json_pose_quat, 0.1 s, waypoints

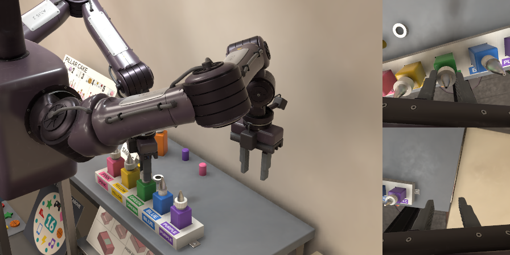R 466 -322 247, 0 0 -100, 23 -97 0, 42. L 383 9 113, 0 1 -100, -37 -93 -1, 31. Base. Camera -328 -1072 920, 56 69 -46, 78 -63 0
{"right": {"position": [0.466, -0.322, 0.247], "rotation": [0.000, 0.993, 0.118, -0.001], "gripper": 0.042}, "left": {"position": [0.383, 0.009, 0.113], "rotation": [0.005, -0.982, 0.186, 0.002], "gripper": 0.031}, "base": [0.000, 0.000, 0.000]}

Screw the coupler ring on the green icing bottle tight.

{"right": {"position": [0.466, -0.323, 0.247], "rotation": [0.001, 0.993, 0.116, 0.000]}, "left": {"position": [0.383, 0.008, 0.113], "rotation": [0.000, -0.864, 0.504, 0.002], "gripper": 0.025}}
